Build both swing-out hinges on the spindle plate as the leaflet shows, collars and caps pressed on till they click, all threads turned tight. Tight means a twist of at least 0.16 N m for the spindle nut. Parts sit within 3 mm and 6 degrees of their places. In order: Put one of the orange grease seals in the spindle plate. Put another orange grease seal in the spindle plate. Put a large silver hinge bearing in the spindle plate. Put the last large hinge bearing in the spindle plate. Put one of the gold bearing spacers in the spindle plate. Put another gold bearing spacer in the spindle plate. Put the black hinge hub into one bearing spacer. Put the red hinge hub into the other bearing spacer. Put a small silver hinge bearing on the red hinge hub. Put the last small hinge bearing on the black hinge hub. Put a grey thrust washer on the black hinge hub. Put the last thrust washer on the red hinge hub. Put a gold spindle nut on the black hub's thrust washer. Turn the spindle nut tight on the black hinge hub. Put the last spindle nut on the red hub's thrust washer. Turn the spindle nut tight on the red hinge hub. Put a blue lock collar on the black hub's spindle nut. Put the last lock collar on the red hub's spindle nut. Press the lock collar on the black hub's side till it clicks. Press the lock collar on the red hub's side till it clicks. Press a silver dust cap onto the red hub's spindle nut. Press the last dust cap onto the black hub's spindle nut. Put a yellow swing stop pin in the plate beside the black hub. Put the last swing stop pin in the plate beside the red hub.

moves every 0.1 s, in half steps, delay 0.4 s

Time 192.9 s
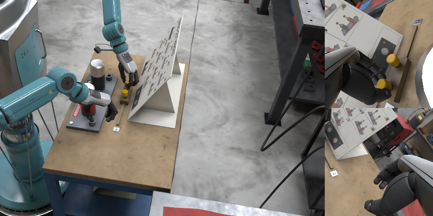C545 R462732468500600500596500527037t515520625i521573626m504572626e383690414 L482767551500600500429500570018t515472625i521438626m504439625e450687634

R526542598500488500500 L470422524500494500500t501490498i499508498m500503499e475446534
R524544598500488500500 L451444537500492500500t501489497e469468550
R524544598500488500500 L435478549500492502500e467494557
R526542598500488500500 L429508553500492502500e469510558
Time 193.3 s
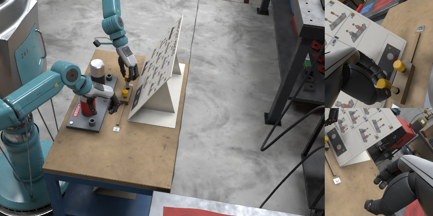C545 R465733479500600500595500532037t515520625i521573626m504572626e395690419 L481754552500600500428500570017t515471625i522438626m504440625e448678636

R526540598502488498500 L433530551500492500500i499509497
R524542598502488498500e561522567 L449540539502494500500
R524544596500488500500 L470546522502496502500
R527542594500488500500 L488536508
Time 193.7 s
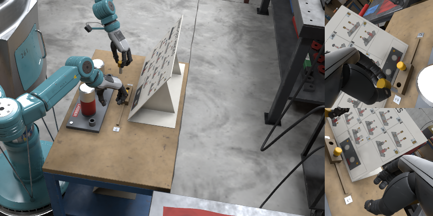C545 R471742500500600499591501541037t515521625i521573626m504572626e411695430 L470745560500600500425500566017t515471624i521438626m504440625e441675647

R525540592500488498500 L498518502
R521532578500490498500
R515524558502492498500
R509514534
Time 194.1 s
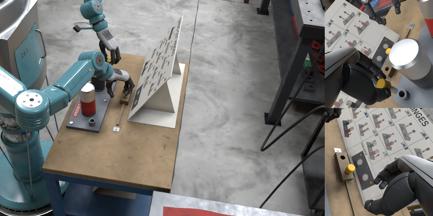C545 R476751521499600500587501548037t515521625i521573626m504572626e423700445 L461753567500600500422500563017t515471624i521439626m504440625e439681652

hold
R500502502500500500500
R500500500
hold
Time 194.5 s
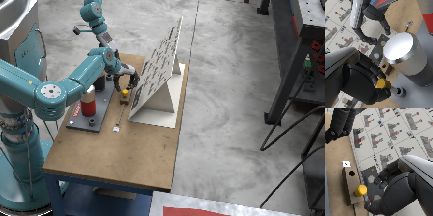C545 R480757536500600500584500554037t515521625i521573626m504572626e429704456 L461755567500600500422500563017t515471624i521439626m504440625e439681652

R500502500 L500502500
R498514504 L500510500498500500500
R496528506e502508506 L500520498496500500500
R496534506 L502528498
R498534504 L502530500
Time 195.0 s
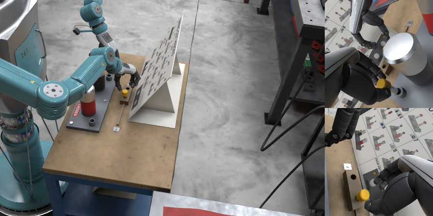C545 R480758537500600500584500554037t515521625i521573626m504572626e429705457 L461755567500600500422500563017t515471624i521439626m504440625e439681652

R500528502 L500526500
R500518500 L500520500
R500508500
hold
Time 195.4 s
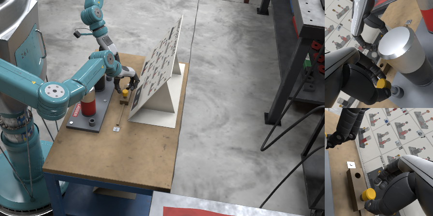C545 R480764538500600500584500554037t515521625i521573626m504572626e429707458 L461760567500600499422501563017t515471624i521439626m504440625e440685652

L500500500
hold
Lt500489497
Rt500505500i500493500m500494500 Lt500495499i500504499m500501499
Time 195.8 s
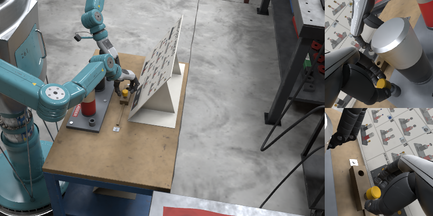C545 R480766538500600500584500554037t515521625i521573626m504572626e429709458 L461763567500600499422501563017t515471624i521439626m504440625e440687651

Lt501500500i500501500m500501500
Rt500505500i500493500m500494500 Lt500501500i500499500m500499500
Rt500505500i500493500m500494500 Lt500501500i500498500m500498500
Rt500505500i500493500m500494500 Lt500502500i500498500m500497500
Rt500505500i500493500m500494500 Lt500503500i500497500m500497500
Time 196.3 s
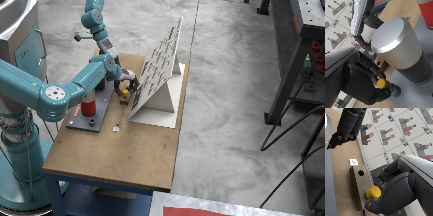C545 R480766538500600500584500554029t515524625i521568626m504568626e429709458 L461763567500600499422501563018t515472625i521438626m504440625e440687651

Rt500500499i500498499m500494499 Lt500508500i500491500m500490500
Rm500494500 Lt500508500i500489499m500489500
Rt500504499i500495498m500499499 Lt500505500i500492499
Rt500510498i500493498 Lt500501500
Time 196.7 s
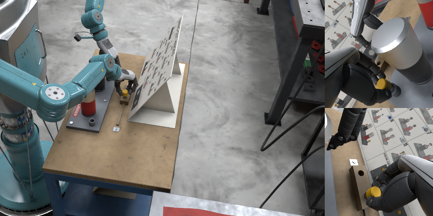C545 R480766538500600500584500554019t515528625i521562627m504561626e429709458 L461763567500600499422501563023t515474625i521436626m504437625e440687651

Rt500512498i500492499m500499499
hold
R500488500t501510498i499492498m501497499 L500488500
R498468498 L500468502e494476508
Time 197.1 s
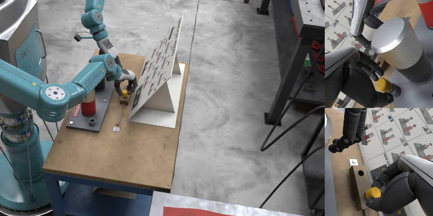C545 R480766538500600500584500554018t515527624i521560625m504559625e429709458 L461763567500600499422501563040t515481625i521426625m504426625e440687651

R488448486500502500500 L502450522500496500500e478466524
R471436462500506500500 L503442552500492500500e453462547
R455434443500508500500t502512497i499491497m500496498 L505440574500490500500
R449434435500510500500t502513497 L507438582502490500500
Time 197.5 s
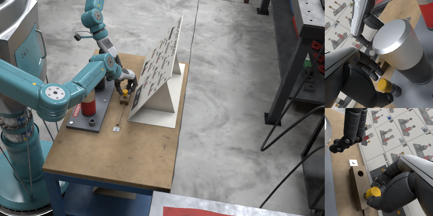C545 R480764538500600500584500554017t515528625i521560626m504560626e429707458 L461760567500600499422501563040t515481625i521425625m504426625e439685652

R447436433500510502500 L509436584502490500500
R447436431498510502500e457458435 L509436584502488500500
R447436431498510502500e453456437 L509438582502488500500
R445436431500510502500e447460439 L507442580502490502500
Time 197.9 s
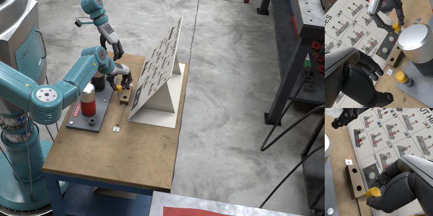C545 R472750527501600500587499550016t515528625i521560626m504559625e424701446 L462747581500600499418501558040t515481625i521425625m504426625e426679664

R445448431500510502500e441470441 L505452568502492502500
R445464427500510502500e431478441 L505462550502494500500
R453498437500508502500 L504478530502496500500
R467546457500508502500 L502492512
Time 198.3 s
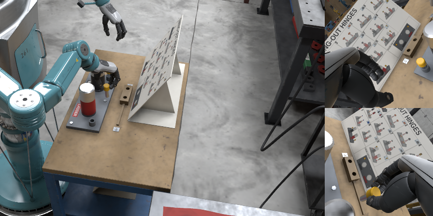C545 R460737513500600500590499543016t515528625i521560626m504559625e414693433 L464734598500600499414501551040t515481625i521425625m504426625e408682675

R484578478498506502500
R494586492 L502500500
R498576498
R498558500
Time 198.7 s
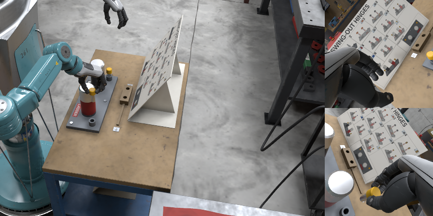C545 R451737501500600501593500538016t515528625i521560626m504559625e401692423 L464729605500600499413500548040t515481625i521425625m504426625e403685678

R500538500
hold
hold
hold
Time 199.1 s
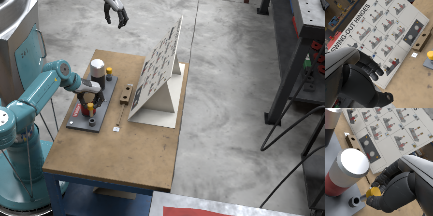C545 R450752500500600500593501536016t515528625i521560626m504559625e399701422 L465729605500600500412500548040t515481625i521425625m504426625e403685678

R502510500502500500500
R506520502504500502500
R504528502e502506502
R502530500
R502526500
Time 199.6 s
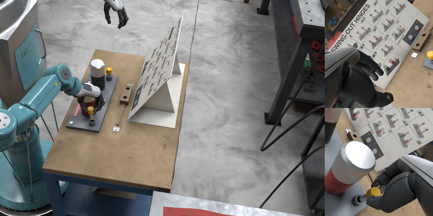C545 R450755500500600500593500537016t515528625i521560626m504559625e399702423 L465729605500600500412500548040t515481625i521425625m504426625e403685678

R500518500
R500510500
hold
hold
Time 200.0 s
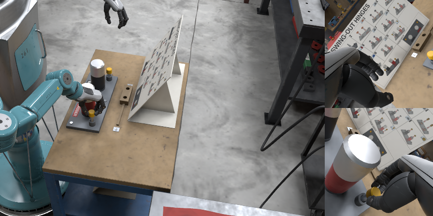C545 R451760500498600501593501536016t515528625i521560626m504559625e399704423 L465729605500600500412500548040t515481625i521425625m504426625e403685678

R502500500500502500500t501510498i500493498m500498499
Rt500503499i500498499m500499499
Rt500499500i500501500m500501500
Rt500499500i500501500m500501500
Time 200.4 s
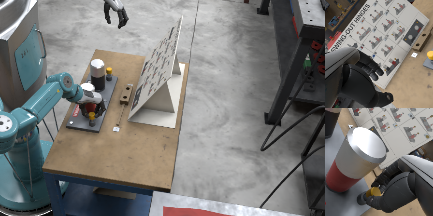C545 R451762500499600501593501537016t515528625i521560626m504559625e399705423 L465729605500600500412500548040t515481625i521425625m504426625e403685678

Rt500499500i500502500m500502500
R500498500t500498500i500503500m500503500
R498480498t500495500i499507500m500507500
R496458490t500490499i500512499m500512500
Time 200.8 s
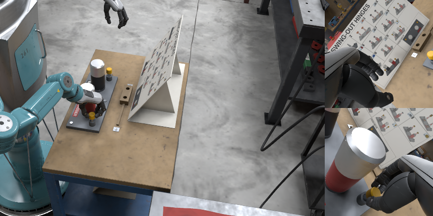C545 R451762500499600501593501536019t515526625i521561626m504560625e399705423 L465729605500600500412500548040t515481625i521425625m504426625e403685678

R491446464500504500500t500493499m500511500
R485440438500508500500t500497500
R481438422498510500500t500501500i500502500
R481438418498510500500
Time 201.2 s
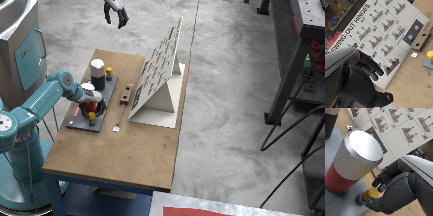C545 R451758499499600501593501536031t515522625i521568626m504567625e399703422 L465729605500600500412500548040t515481625i521425625m504426625e403685678

R481438418500512500500
R481438418500512500500
R481440422498510500500
R483446428498510500500
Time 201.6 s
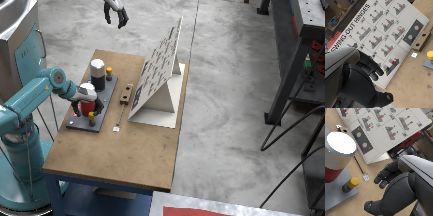C545 R447745484499600501596500529040t515519624i521574625m504574625e384695415 L465729605500600500412500548040t515481625i521425625m504426625e403685678

R487458444498508500500
R491472462500506500500
R496486480
hold
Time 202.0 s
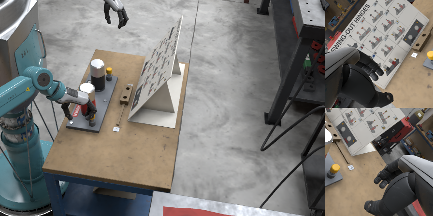C545 R443733468500600500598500522040t515519624i521574625m504574625e367689411 L465729605500600500412500548040t515481625i521425625m504426625e403685678

hold
hold
hold
hold
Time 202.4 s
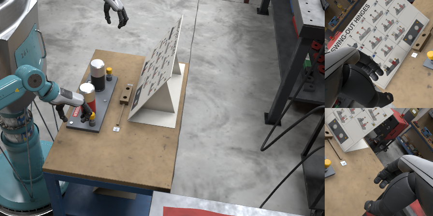C545 R442729462500600501598500519040t515519624i521574625m504574625e362688411 L465729605500600500412500548040t515481625i521425625m504426625e403685678

hold
hold
hold
hold
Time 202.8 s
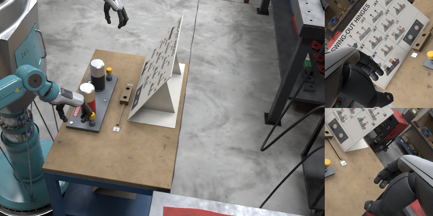C545 R442729462500600500598500519040t515519624i521574625m504574625e362688411 L465729605500600500412500548040t515481625i521425625m504426625e403685678

hold
hold
hold
hold
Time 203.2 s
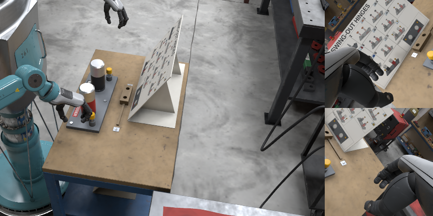C545 R442729463500600500598500519040t515519624i521574625m504574625e362688411 L465729605500600500412500548040t515481625i521425625m504426625e403685678

done
